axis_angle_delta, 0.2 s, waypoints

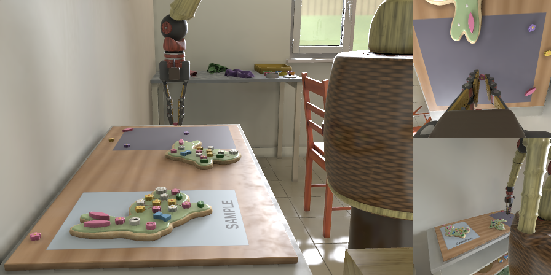R 666 -119 71, 1 -1 -100, 93 37 1, 14. Base. Camera 119 1092 353, 33 -91 -25, -94 -34 -1

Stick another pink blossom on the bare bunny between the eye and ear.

position: -4.7 7.8 0.2; rotation: 0.36 0.25 -0.90 0.9; gripper: 1.1
base: 0.1 0.0 0.0
